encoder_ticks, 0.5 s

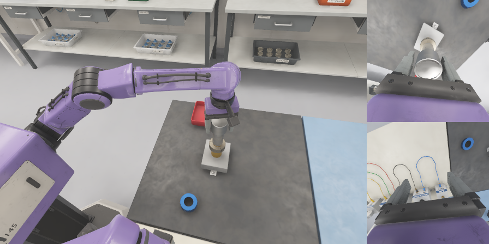R joints 124 -13 54 16 17 -144 85, 586 -28 307, 0 0 -100, 0 100 0, 94. L joints 134 3 -30 54 50 -100 116, 600 416 200, 0 0 -100, -93 -37 0, 66. Torso joints 621. Base. Camera 668 -23 756, -26 59 -76, 94 33 -7
3457,1896,2667,2233,2240,412,3017,94,3576,2083,1706,2668,2618,907,3373,66,621,0,0,2048

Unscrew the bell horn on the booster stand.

3454,1892,2668,2223,2244,404,3020,94,3606,2150,1833,2667,2469,923,2514,66,620,0,0,2048
